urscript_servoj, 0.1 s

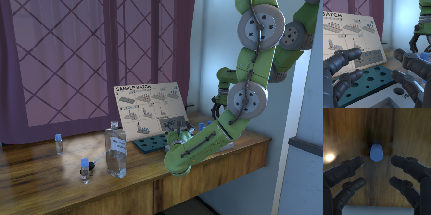R joints 6 25 -1 63 33 -106 19, 556 -253 824, 0 0 -100, 99 15 0, 37, tips 18 -26 146, 18 27 147, -18 27 147, -18 -27 147. L joints 35 -21 13 53 141 -97 -19, 406 140 884, 82 -56 14, -56 -83 -1, 46, tips 18 31 146, 18 -31 147, -18 -31 146, -18 31 147. Torso joints 830. Base. Camera -347 646 1206, 85 -47 -25, -48 -88 1
servoj([0.1125, 0.4423, -0.0181, 1.1027, 0.5817, -1.8468, 0.3259]) # right
rq_move(179) # right
set_thumb([0.018, -0.026, 0.146]) # right
set_index([0.018, 0.027, 0.147]) # right
set_middle([-0.018, 0.027, 0.147]) # right
set_ring([-0.018, -0.027, 0.147]) # right
servoj([0.6041, -0.3672, 0.2294, 0.9336, 2.4532, -1.6983, -0.3257]) # left
rq_move(162) # left
set_thumb([0.018, 0.031, 0.146]) # left
set_index([0.018, -0.031, 0.147]) # left
set_middle([-0.018, -0.031, 0.146]) # left
set_ring([-0.018, 0.031, 0.147]) # left
set_torso([0.830])
set_base([0.000, 0.000, 0.0000])

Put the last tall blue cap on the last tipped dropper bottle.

servoj([0.1129, 0.4385, -0.0163, 1.1076, 0.5837, -1.8504, 0.3272]) # right
rq_move(180) # right
set_thumb([0.018, -0.027, 0.147]) # right
servoj([0.7066, -0.1744, 0.2006, 0.7803, 2.2562, -2.1454, -0.0493]) # left
set_thumb([0.018, 0.032, 0.146]) # left
set_ring([-0.018, 0.030, 0.146]) # left
set_base([0.000, 0.000, 0.0001])
